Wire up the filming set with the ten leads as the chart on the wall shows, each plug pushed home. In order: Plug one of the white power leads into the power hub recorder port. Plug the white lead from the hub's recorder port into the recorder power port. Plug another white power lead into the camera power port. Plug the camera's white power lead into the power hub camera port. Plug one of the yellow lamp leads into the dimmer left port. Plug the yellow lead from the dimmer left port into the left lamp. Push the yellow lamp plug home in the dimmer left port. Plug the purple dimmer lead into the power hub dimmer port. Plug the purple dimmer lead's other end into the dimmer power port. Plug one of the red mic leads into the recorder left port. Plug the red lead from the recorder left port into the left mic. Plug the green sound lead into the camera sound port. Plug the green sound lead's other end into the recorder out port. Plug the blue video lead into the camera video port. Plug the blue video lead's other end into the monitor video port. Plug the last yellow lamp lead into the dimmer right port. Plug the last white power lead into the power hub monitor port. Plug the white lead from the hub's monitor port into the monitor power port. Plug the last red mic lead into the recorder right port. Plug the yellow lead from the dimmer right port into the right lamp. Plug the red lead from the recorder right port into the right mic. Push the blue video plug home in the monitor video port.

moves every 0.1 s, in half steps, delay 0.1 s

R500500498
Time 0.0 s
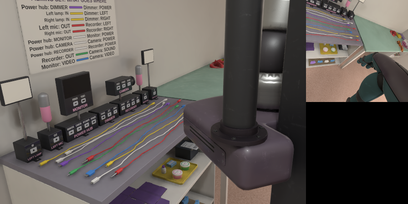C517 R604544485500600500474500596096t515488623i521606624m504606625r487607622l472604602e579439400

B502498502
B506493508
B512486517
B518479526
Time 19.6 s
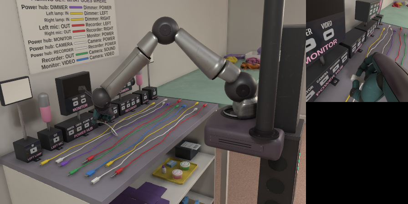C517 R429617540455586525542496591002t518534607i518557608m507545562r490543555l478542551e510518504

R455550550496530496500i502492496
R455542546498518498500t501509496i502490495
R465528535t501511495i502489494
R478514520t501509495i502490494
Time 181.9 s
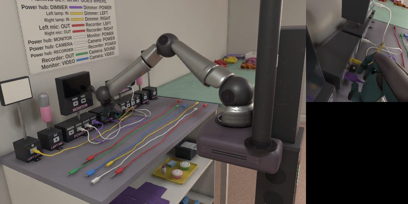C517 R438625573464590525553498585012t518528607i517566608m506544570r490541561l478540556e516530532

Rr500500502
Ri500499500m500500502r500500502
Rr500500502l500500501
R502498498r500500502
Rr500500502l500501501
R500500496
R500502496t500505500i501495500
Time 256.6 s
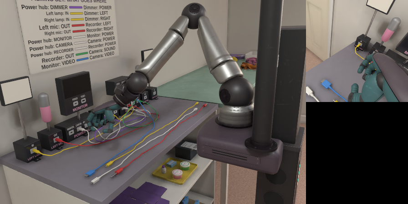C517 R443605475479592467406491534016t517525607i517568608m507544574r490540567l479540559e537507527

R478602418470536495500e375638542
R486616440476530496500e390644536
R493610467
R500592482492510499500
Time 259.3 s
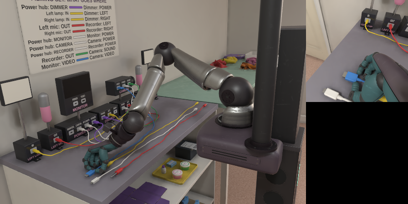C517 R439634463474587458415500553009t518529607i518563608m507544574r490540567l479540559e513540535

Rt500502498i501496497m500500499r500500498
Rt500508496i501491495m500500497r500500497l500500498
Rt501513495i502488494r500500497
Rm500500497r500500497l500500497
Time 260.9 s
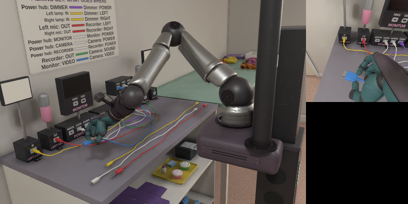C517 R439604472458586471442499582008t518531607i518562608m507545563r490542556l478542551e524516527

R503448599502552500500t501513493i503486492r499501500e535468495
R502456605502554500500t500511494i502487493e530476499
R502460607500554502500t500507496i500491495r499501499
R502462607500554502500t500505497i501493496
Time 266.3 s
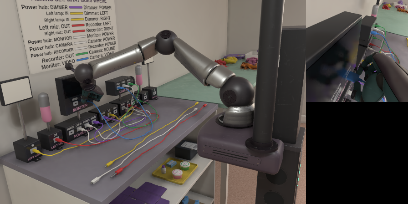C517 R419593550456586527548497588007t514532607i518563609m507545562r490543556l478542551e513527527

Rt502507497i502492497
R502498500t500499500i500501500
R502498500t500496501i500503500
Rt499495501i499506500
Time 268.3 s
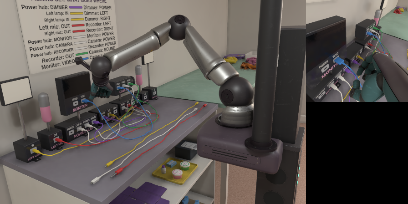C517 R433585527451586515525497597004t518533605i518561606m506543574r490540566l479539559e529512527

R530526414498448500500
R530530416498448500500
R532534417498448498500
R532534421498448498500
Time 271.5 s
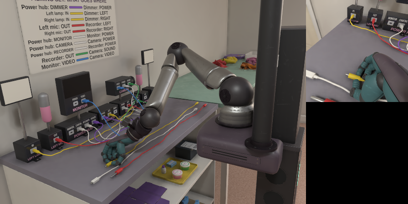C517 R453634475472586458417500556001t518535607i518558608m506543574r490540566l479539560e528542547

Rt500506496i501493496m500500497r500500497l500500498
Rt500511494i502489494l501500497
Rt500512494m500500497r500500497
R502496500t501511495i502489495m500500497r500500497l501501497
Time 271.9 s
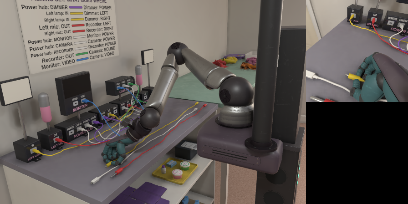C517 R453634475472587458417500556000t518535605i519557607m507543571r490540563l479539557e528542547

R502480500t501512494i502489494m500500497r500500497
R502458500498502500500m500500497r500500497l500500498
R501422506496510502500t500510495i502490495m500500497r500500497l500500498e531432489
R502394516494518503500t500507497i501493497m500500497l500500498e550412485
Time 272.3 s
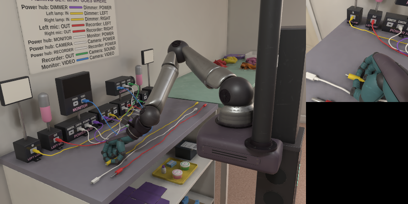C517 R453630475471586458418500557000t518535606i519556608m507543568r490540560l479540554e529537546

R503374530489530505500t500505498i501495498m500500497r500501497l500501498e570400483
R504366547487536505500m500500497l500501498e586396478
R504370567485540505500m500501498e601400477
R506376583485542505500t500507496i501493496m500501498r500501499l500501499e611408476
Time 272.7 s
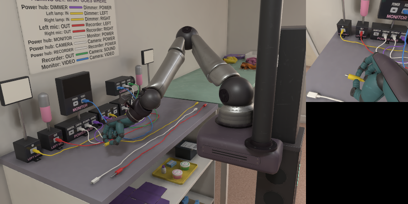C517 R453610481462583459429502570000t518535606i519556608m507544564r490541557l478541552e541521543

R509390599486544503500t501508496i502492496m500501499l500501499e615422477
R513404614486544503500t500506497i501495497r499501499
R520422624486544501500r499501499
R526440633488542501500r500502499
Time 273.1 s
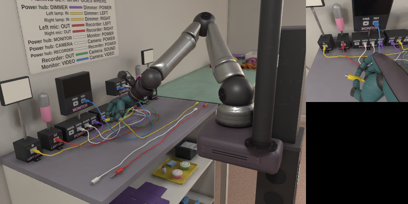C517 R454594498452579463447507584000t517535606i519556608m507545563r490542556l478542551e559510539

R533456638488542499500e596476487
R537470642490542499500e585488492
R542482645490544497500e575494493
R544490645492544497500e565496492
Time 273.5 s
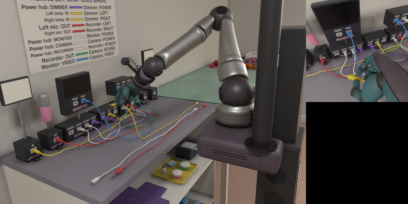C517 R459588520445578470467513594000t517535606i519557608m507545563r490543556l478542551e573507537

R547492643494544495500e553498493
R547494643494542495500
R547496643497544494500
R544500645497544492500
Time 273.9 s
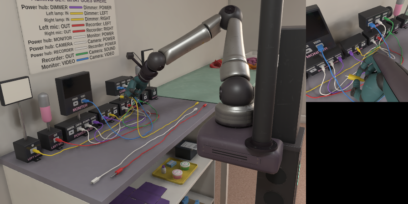C517 R466587543441578481490517598000t517535606i519557608m507545563r490544556l478542551e581507536

R539510642499544492500
R531522642501544492500e488518519
R518548632503544490500e462532537
R501572621503544490500t501506497i501494497
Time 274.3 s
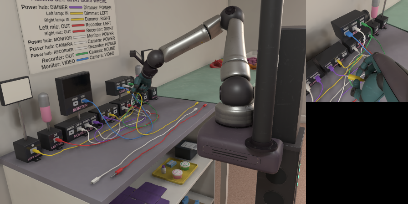C517 R472590565441581494514517597000t517535606i519557608m507545563r490544556l478542551e581509538

R481598597505544490500t501507496i501493496
R465614577507544491500t502509496i502492496
R452624560509544491500t502510495i502491495e368588554
R443624551509542491500t502511494i502489494e361600547
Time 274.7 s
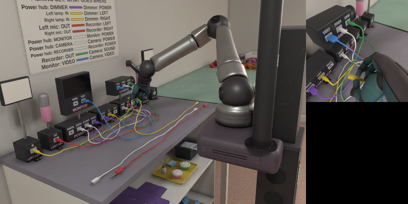C517 R468607581446583509537514592000t518535606i519557608m507545563r490544556l478542551e565519547

R431614550509538493500t502512493i502488493
R423596549507530495500t501512493
R425568545
R438542536504510498500
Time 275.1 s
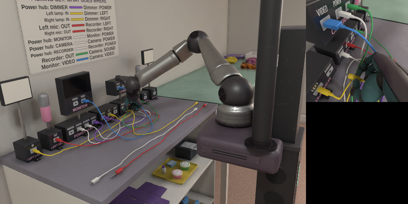C517 R457623589451585520553510584000t518536606i518556608m507545563r490544556l478542551e546534552

R460520522
R479508510t501511495i502489494
R492502503t500507497i501493496
Rt500506497i501494497
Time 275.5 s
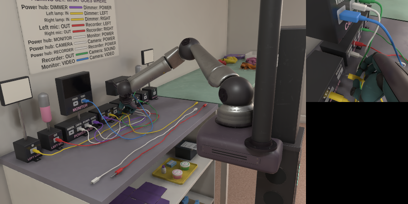C517 R452625592452585522555509583000t518535606i518556608m507545563r490544556l478542551e541538552

hold
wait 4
R500500496
hold
hold
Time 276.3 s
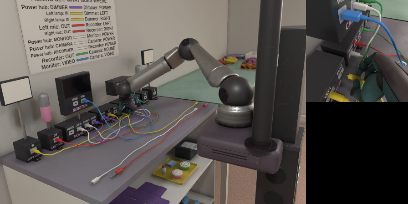C517 R452626592452585523554509583000t518535606i518556608m507545563r490544556l478542551e541538552

R500498498
hold
hold
R496496504503502494500
R491494507503506486500
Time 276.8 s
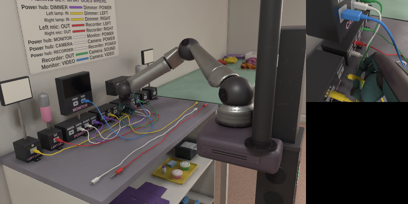C517 R452625592452585523555508583000t518535606i518556608m507545563r490544556l478542551e540538551

R489494509
R489496507503504490500
R491498507
R491498505
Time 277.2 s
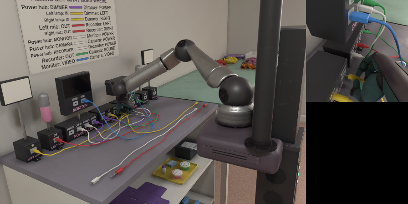C517 R450625594458587525557504582000t518535606i518556608m507545563r490544556l478542551e536539550

hold
hold
hold
Rt501508497i502492496
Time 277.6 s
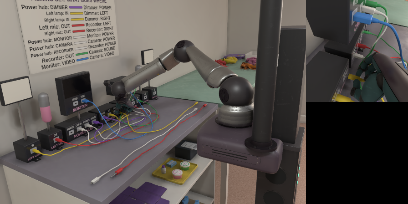C517 R450625594458587525557503582000t517535606i518556608m507545563r490544556l478542551e535540550

Rt501509496i502491495
Rt501510495i502490494
Rt502512494i502489493
Rt502519489i503482488m500500501r500499501
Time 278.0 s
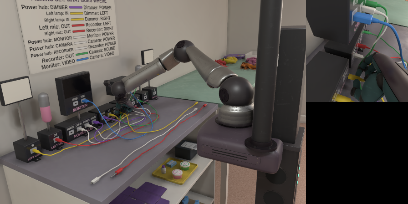C517 R450625594459587526557503582000t518536606i521557608m507545563r490544556l478542551e535540550

R496498500t504525482i503476481
R492496499t504526481
R492498503t505524483m500500499r499501500
R491498505t505520487i504479485r499501499
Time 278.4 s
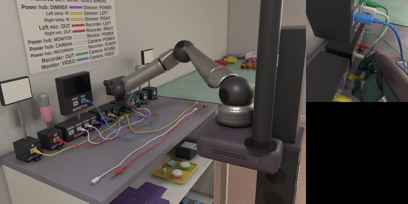C517 R449625595458587525557503582000t515537606i519557609m507545564r490543556l478542551e535540550

R489498507t505523485i505477483
R487498509t506525482i506475480
R485496509t506526481i506474479
R483496510
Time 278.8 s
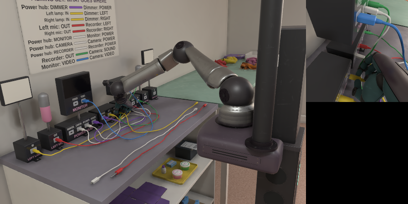C517 R448625595459587525557503582000t515537606i518557609m507545563r490543556l478542551e534541550

R481496510
R483496510
R487498507
hold
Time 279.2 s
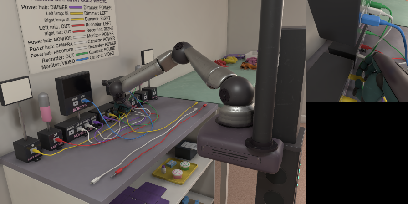C517 R447625596459587525557503582000t513537606i518557609m507545563r490543556l478542551e533542549

hold
R496498504
R502498500t508525482
R502496498t507519488i505480485m500500503r500499502l500499501
R502496498t505505496i502494494m500499506r500498505l501499503
Rt504495501i500505498m499501508r501496507l501498507
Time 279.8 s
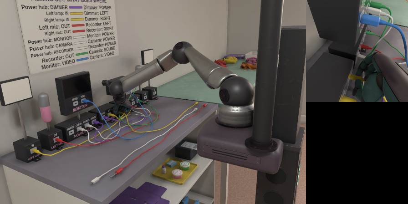C517 R447625596458587525557503582000t514537606i518557609m507544564r490543557l478541551e533541550

Rt503493502i499507499m500499508r500498507l501499504
Rt502492502i498507500m500500506
Rt501496500m500499503r500501503l500500502
Rt500500499i500501500
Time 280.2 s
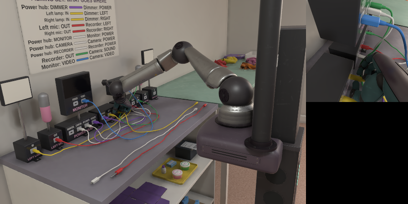C517 R447625596458587525557503582009t518530607i518564607m506544574r490540564l479540556e533541550

Ri500499500
R504496498l500500501
R506492497
R521482488
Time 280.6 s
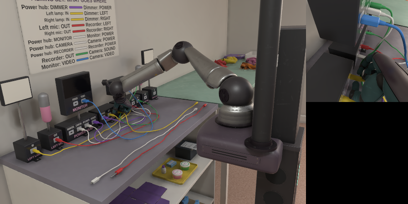C517 R447624596458587525557503582008t518531606i518564607m506543574r490541566l478540559e534541550

R538468478e536468503
R562446466502496500500l501499501
R578426457504490498500t500499500i500501500
R582414458511478493500
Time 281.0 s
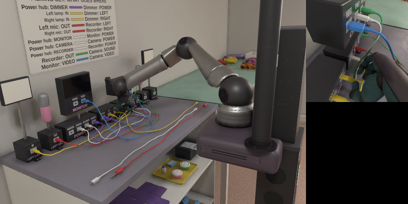C517 R455618591458587526556503583008t518531606i518564607m506543574r490541566l479539560e541533549

R578412459517468488500
R572414465524460484500
R569416468526456482500e582410458
R573416473526456480500e587414450
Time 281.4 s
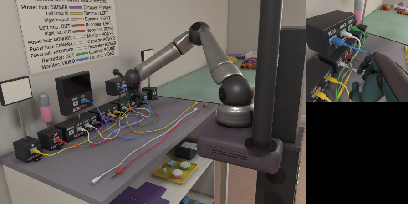C517 R466604586459587527539490592009t518530606i518565607m506543574r490541566l479539560e554518544

R580420482526458478500
R589426492526460476500
R596434503528460477500
R603448518527460474500
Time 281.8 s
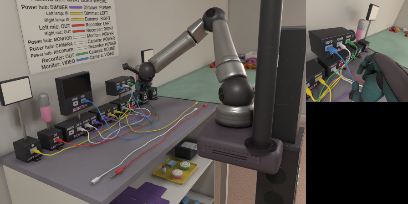C517 R479593584463588531516473595009t518530606i518565607m506543574r490541566l479539560e568505534

R605460532527462472500e585446434
R608476544525464468500e578462443
R609486555525464466500e570476456
R609496563524466464500e564484464
